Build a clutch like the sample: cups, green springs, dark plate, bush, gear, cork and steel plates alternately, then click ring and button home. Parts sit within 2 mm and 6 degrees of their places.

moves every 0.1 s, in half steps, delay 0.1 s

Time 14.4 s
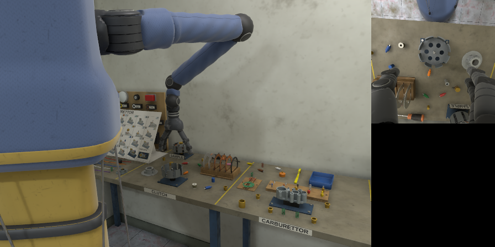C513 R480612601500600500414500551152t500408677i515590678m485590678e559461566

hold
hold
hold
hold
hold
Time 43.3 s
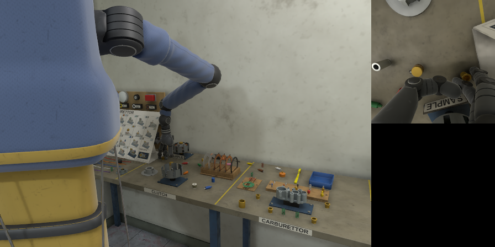C513 R465649662503600500443502582023t500532625i515596676m485559678e526513590

R498496498
R498496496
hold
Rt500500501
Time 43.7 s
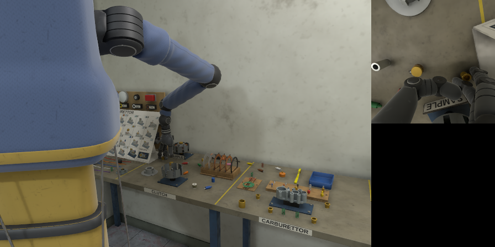C513 R465649662503600500443502582024t500531622i515596676m485559678e526513590

hold
Rt500500502m500499501
Rt500501502
R498494496t500501503
R500492496t500501501m500499500
R500494496t500499498
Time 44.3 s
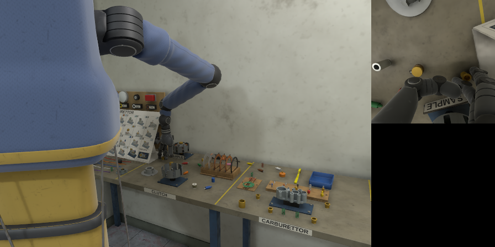C513 R465649661503600500443502582023t500532625i515596676m485558679e527513589

Rt500499496m500500499
hold
Rm500501500
R496496500m500501500
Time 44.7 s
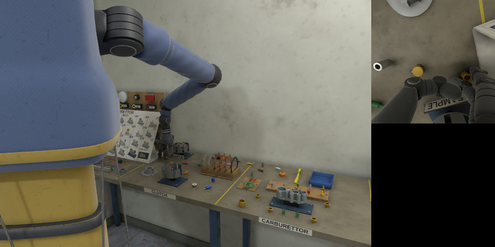C513 R466648661503600500443502582023t500531622i515596676m485558678e527513589

R494496500t500500501
R494496500t500500502
hold
Rt500501502
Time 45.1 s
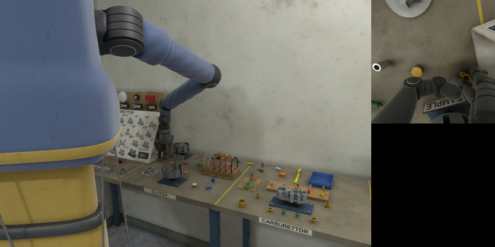C513 R465648661503600500443502582023t500531623i515596676m485558678e526513590

Rt500501502
hold
Rt500499498i500493502m500506500
Rt500499497
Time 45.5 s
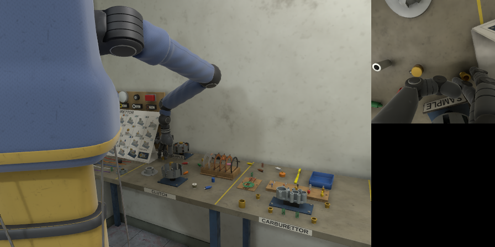C513 R465648661503600500443502582023t500532625i515596676m485559678e526513590

Ri500493501
Ri500493501m500504500
Ri500493501m500506499
Rt500500501i500489502m500509499
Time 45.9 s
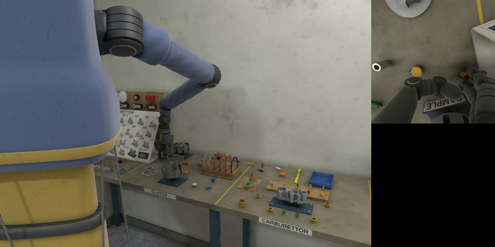C513 R465648661503600500443502582022t500531622i515589677m485562678e526513590

Ri500488503m500511499
Rt500500502i500486504m500513498
Ri500486506m500515498
hold
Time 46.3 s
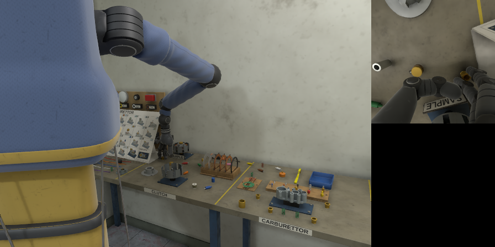C513 R465648661503600500443502582021t500531624i515588677m485562678e526513590

hold
hold
R498494498
R498488498
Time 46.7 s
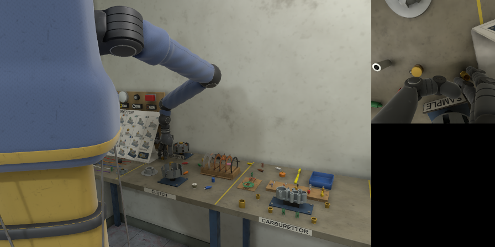C513 R465648661503600500443502582022t500531624i515588678m485563679e526513590

R498462498
R498436496
R502416484
R505414466e536460485
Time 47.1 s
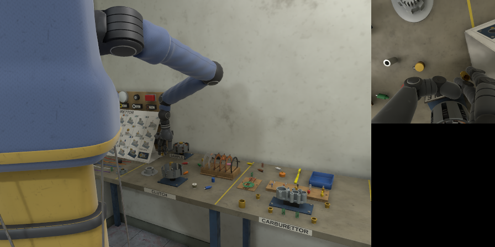C513 R465639661503600500443502582022t500531624i515588678m485563679e529510589

R513432440e549466471
R520460414e555482457
R522476400e559488447
R524480398e557488445
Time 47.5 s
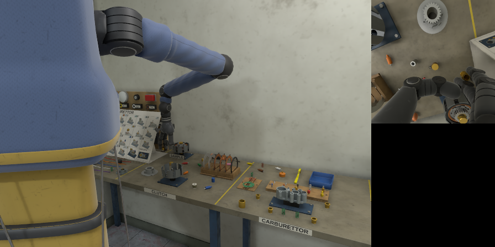C513 R469627647503600501443501582022t500531624i515588678m485563679e540502582

R524480398e555490443
R522480398e553488443
R522480398e551488441
R522480398e549488439
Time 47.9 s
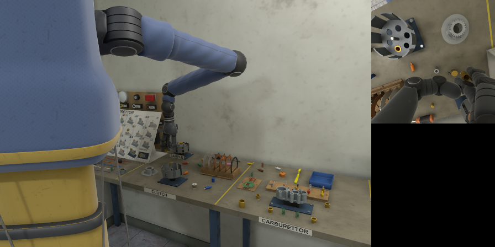C513 R474622625503600501443501582022t500531624i515588678m485563679e553499570

R524480396e547486437
R524482398e547484435
R522482398e545484433
R522484402e541486433
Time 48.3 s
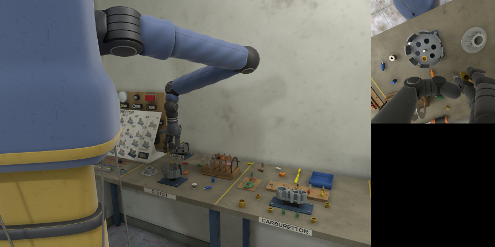C513 R480619603503600500443501582022t500531624i515588678m485563679e564496556

R520502408e535490439
R517524422
R509540454
R502544482
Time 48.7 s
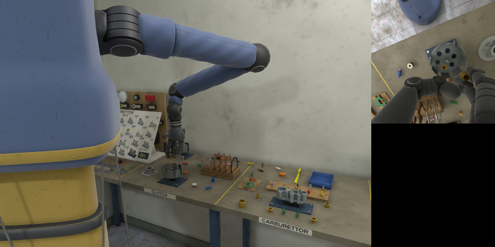C513 R485621585503600500443502582022t500531624i515588678m485563679e571494544

R498528496
R498508498
hold
hold
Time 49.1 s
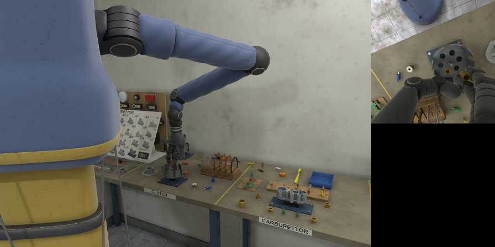C513 R485627585503600499443502582022t500531624i515588678m485563679e571497543

R500510498
R502526496
R500534496
R498532496
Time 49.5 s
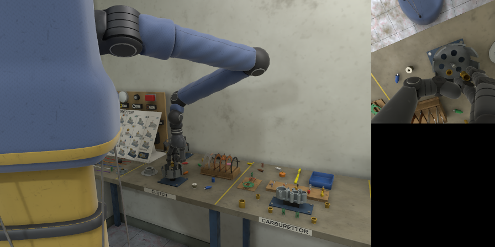C513 R485631584503600499443502582022t500531624i515588678m485563679e570498543

R496528496
R496520496
R498510496
hold
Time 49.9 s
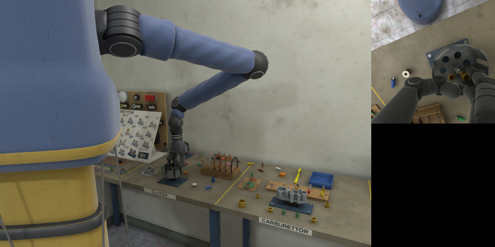C513 R485637584503600499443503582022t500531624i515588678m485563679e569501544

hold
hold
R498498500
R496500500
R496500500
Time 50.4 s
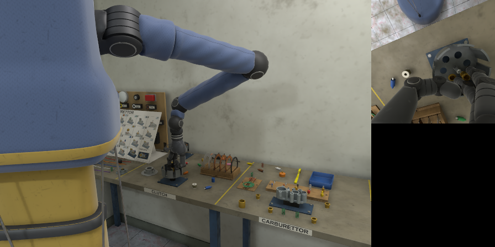C513 R485637584503600499443502582022t500531624i515588678m485563679e569501544

R498500500
R498496498
hold
hold
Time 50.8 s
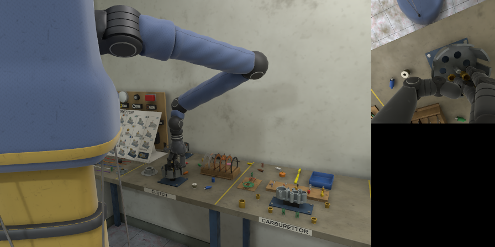C513 R485637584503600500443502582022t500531624i515588678m485563679e569501544

hold
hold
hold
hold
R498498500
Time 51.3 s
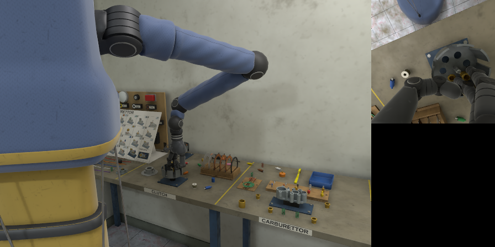C513 R485637584503600500443502582022t500531624i515588678m485563679e569502544

R498500500
R498502500
R498496498i500498500m500502499
Rt500501501i500497500m500504499
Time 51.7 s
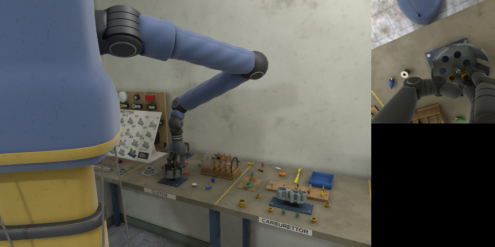C513 R485637584503600500443502582021t500531624i515588678m485562679e569502544

Ri500496499m500507498
Ri500494500m500510498
Rt500499497i500492501m500513498
Ri500490503m500514498
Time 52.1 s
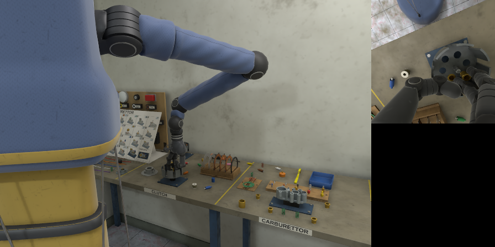C513 R485637584503600500443502582021t500532625i515589676m485562678e569502544

Ri500504500m500505500
Ri500507499m500501500
Ri500508498m500495501
Rt500500501i500509497m500488501
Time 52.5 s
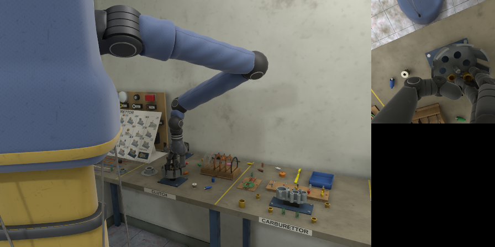C513 R485637584503600500443502582026t500531622i515595675m485565678e569502544

Ri500506497m500492500
Rt500500502i500505497m500498500
Rt500501502m500500499
Rt500501502i500504496
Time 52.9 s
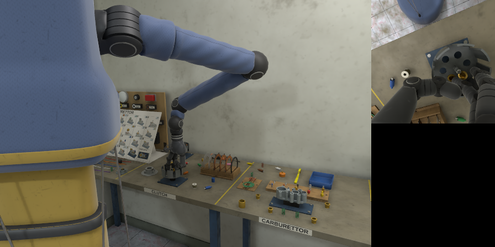C513 R485637584503600499443502582023t500531624i515596674m485558678e569502544

Ri500503496
Rt500499497
Ri500504498
Ri500504500
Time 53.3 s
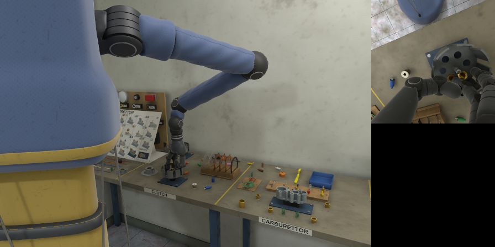C513 R485637584503600499443502582023t500531623i515596672m485558678e569502544

Ri500497503
R496490500i500494505
R496466498t500500501i500494505
R498446498i500500502
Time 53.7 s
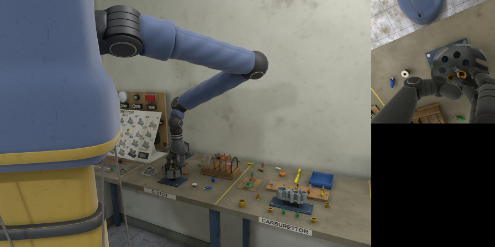C513 R485636584503600500443502582022t500531622i515593676m485558678e569501544

R498442496t500501502i500503499
R498454496t500501502i500504498
R498474498t500501503
Rt500500501
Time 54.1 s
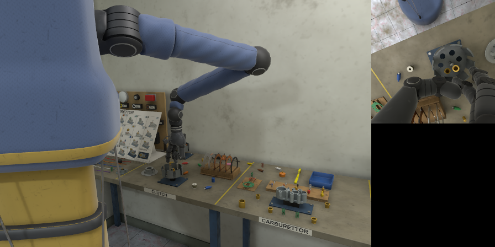C513 R485625584503600500443502582022t500532624i515595676m485558678e571497542

Rt500499497
hold
R498494492
R498482474500500502500
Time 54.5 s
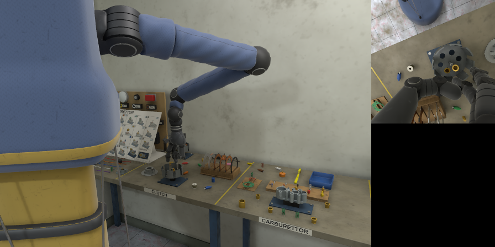C513 R485625584503600499443502582023t500531622i515596676m485558678e571497542

R499482460502500504500
R497504462502500504500t500500501
R498524474500498504500
R498518490t500501502
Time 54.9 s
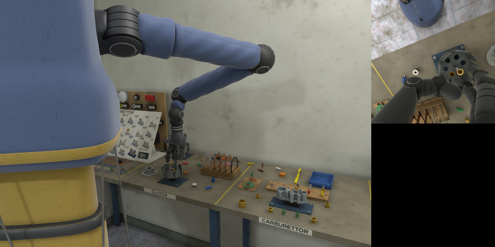C513 R485625577501600500443500582023t500531622i515596676m485558678e574495537

Rt500501502
Rt500501502
hold
Rt500499498i500493503m500514501
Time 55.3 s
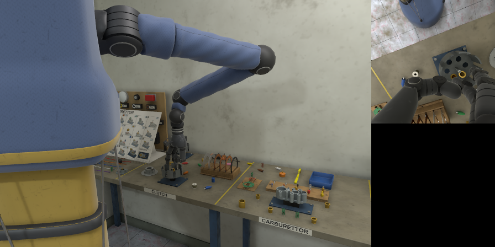C513 R485627577500600500442500582022t500532625i515596676m485558678e574496536

Rt500499497m500509502
Ri500494502m500509501
Rm500508501
Rm500508500
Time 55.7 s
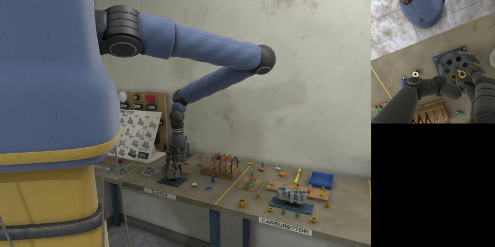C513 R485627577500600500442500582025t500531622i515589678m485569679e574496536

Rt500500501m500508500
Rm500508500
Rt500500502m500508500
Rt500501502m500508499
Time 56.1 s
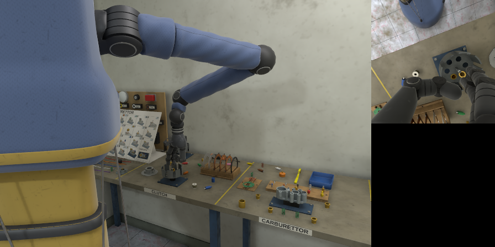C513 R485627577500600500442500582031t500531623i515588678m485581679e574496536

Rt500501503m500507499
Rt500500501m500504499
Rt500499497
hold
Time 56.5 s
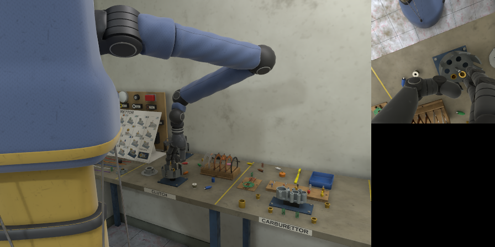C513 R485627577500600500442500582034t500532625i515588678m485588678e574496536

R498502498
R498514498t500500501
R496526498t500501502
R498530498t500501504
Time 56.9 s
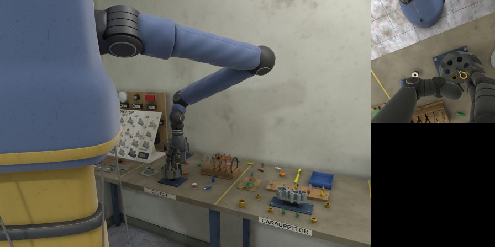C513 R485629577500600500442500582034t500531623i515588678m485588678e574497536

R498528498t500501505e496504506
R498522498e498504502
R498514500e498504500
R498508500e500504498
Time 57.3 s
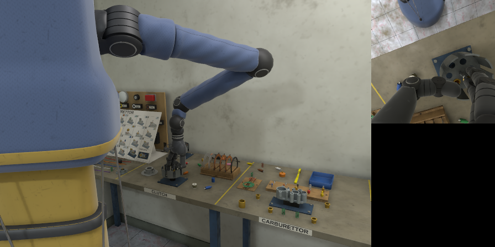C513 R485635577500600500442500582033t500532628i515588678m485588678e573499538

R496502502
R496498502
R496496504t500500499m500501500
R494496504t500500498m500502499
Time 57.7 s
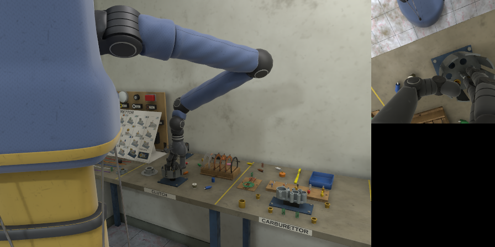C513 R485636578500600500442500582033t500532628i515588678m485588678e572500538

R494496504m500501500
R496496504
R496496504t500500501
R496496502t500500502m500499500
